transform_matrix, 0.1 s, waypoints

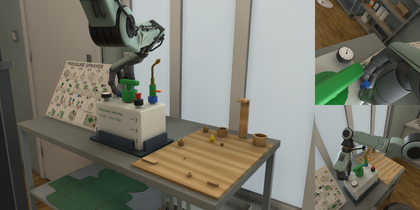R 82 590 170, 0 0 -100, -98 21 0, 18, tips 19 39 149, 31 75 150, 8 76 150, -13 51 68. Base. Camera 301 -458 385, -7 97 -24, 100 7 -1
matrix: -0.213 -0.977 -0.002 0.082 -0.977 0.213 -0.003 0.590 0.003 0.001 -1.000 0.170; gripper: 0.018; thumb: 0.019 0.039 0.149; index: 0.031 0.075 0.150; middle: 0.008 0.076 0.150; ring: -0.013 0.051 0.068
base: 0.000 0.000 0.000

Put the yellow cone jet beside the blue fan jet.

matrix: -0.214 -0.977 0.007 0.082 -0.977 0.214 -0.001 0.590 -0.001 -0.007 -1.000 0.170; gripper: 0.026; thumb: 0.019 0.034 0.148; index: 0.030 0.079 0.150; middle: 0.008 0.079 0.150; ring: -0.013 0.048 0.078
base: 0.000 0.000 0.001
